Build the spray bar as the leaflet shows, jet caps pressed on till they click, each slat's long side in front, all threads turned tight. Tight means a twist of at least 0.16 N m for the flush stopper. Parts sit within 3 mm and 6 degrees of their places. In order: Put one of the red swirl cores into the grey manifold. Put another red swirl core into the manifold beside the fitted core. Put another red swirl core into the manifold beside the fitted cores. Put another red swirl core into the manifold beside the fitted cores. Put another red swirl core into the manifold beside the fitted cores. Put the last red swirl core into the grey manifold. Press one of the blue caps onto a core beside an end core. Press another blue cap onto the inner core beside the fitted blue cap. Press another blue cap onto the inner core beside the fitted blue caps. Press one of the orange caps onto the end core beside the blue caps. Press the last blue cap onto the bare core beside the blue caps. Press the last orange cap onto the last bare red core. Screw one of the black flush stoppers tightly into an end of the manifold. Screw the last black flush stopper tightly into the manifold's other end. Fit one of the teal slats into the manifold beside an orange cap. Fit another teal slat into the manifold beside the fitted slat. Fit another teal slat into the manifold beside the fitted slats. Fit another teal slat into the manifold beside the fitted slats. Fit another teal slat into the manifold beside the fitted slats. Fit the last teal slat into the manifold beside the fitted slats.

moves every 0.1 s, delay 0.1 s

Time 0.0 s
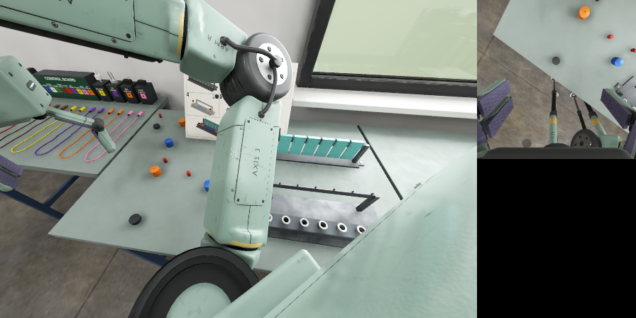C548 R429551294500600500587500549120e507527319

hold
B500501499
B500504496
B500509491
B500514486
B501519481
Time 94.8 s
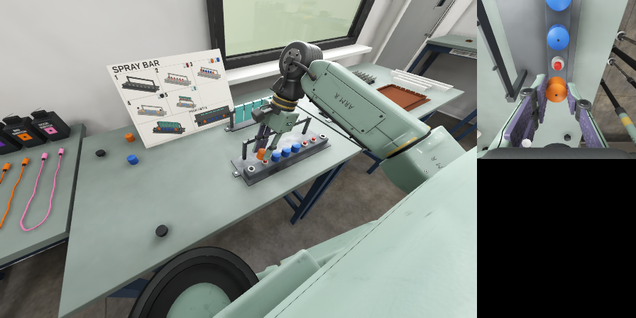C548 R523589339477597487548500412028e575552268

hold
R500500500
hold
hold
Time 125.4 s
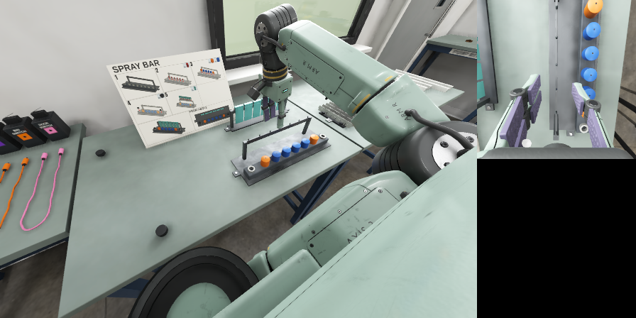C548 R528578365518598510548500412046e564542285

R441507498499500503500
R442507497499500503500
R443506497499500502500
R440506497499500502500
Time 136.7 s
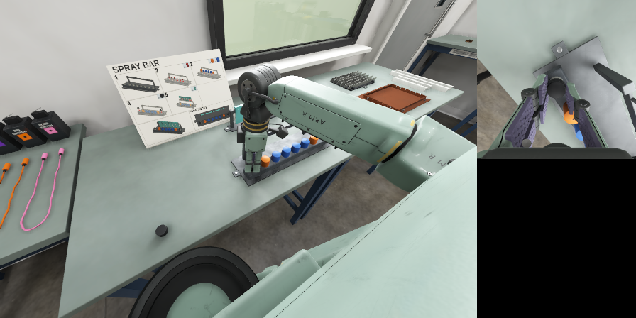C548 R512597333500600500510500599025e573545267

hold
hold
R499501500500500500511
R499501500500496500500
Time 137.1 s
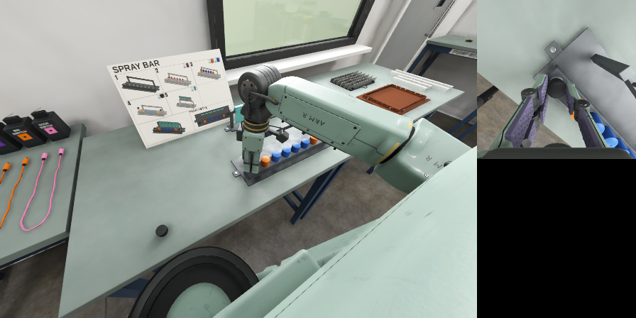C548 R511597333500600500523500597026e573546267

R499501500500475500500
R500500501500453500500
R500500501500440500500e505522509
R500500500500439500500e502513506
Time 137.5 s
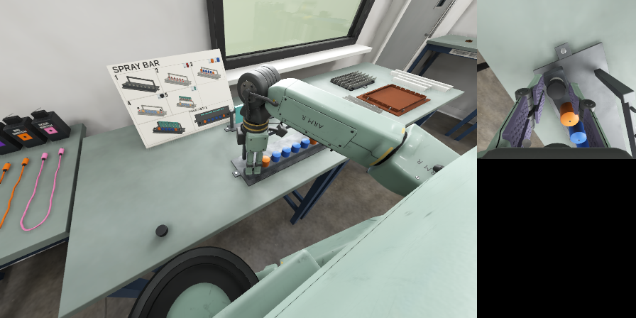C548 R511597333500600500469500595037e574552270

R500500500500439500500e500500500
R499500500500440500500e501501500
R500500500500438500500e500499499
R500500500500437500500e501502500
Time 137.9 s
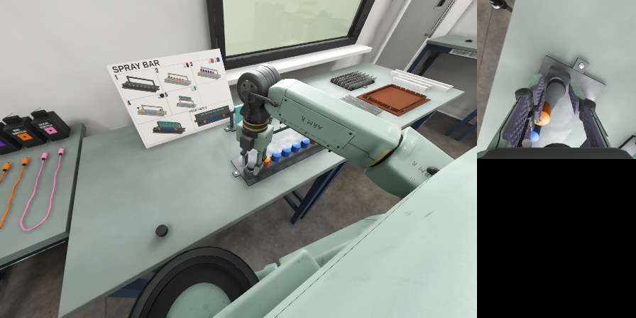C548 R511597333500600500412500547037e575553271

R500500500500440500500e500499499
R499500500500438500500e500498499
R500500500500438500500e501502500
R500500499500439500500e501503500
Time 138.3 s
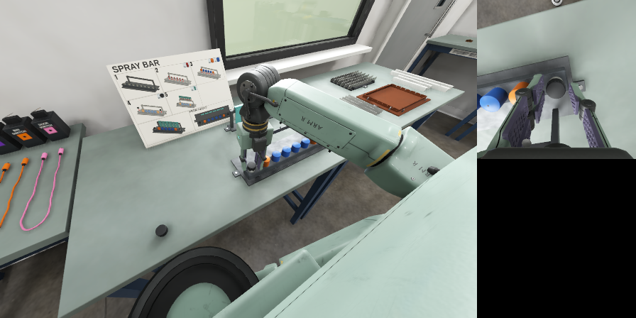C548 R511597333500600500407500462037e574552270

R500501499500439500500e501505501
R500500500500439500500e500499499
R500500500500439500500e500501501
R500500500500439500500e500499499
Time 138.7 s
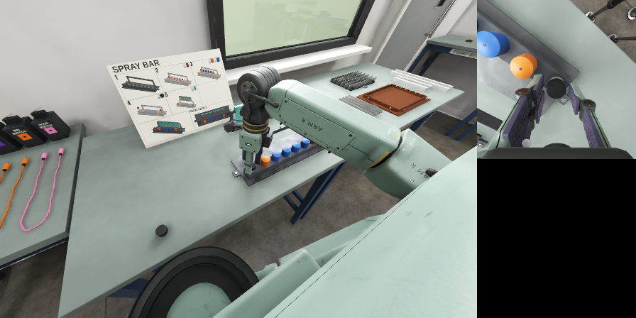C548 R511597333500600500469500405037e575554271

R500500500500439500500e500499499
R501500500500438500500e500501500
R501500500500437500500e499498500
R500500500500439500500e499501502
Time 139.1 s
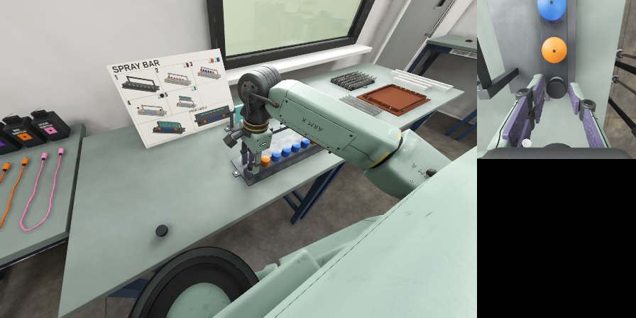C548 R511597332500600500553500415037e575554270

R500500500500438500500e499498500
R500500500500442500478e500504503
R500500500500463500500
R500500500500485500500
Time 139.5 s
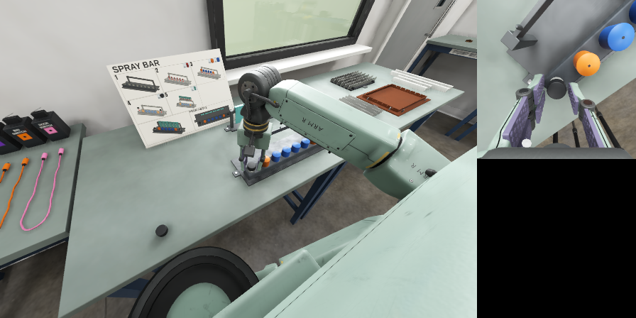C548 R511597332500600500598500481033e575554271

hold
hold
hold
R500500500500505500500
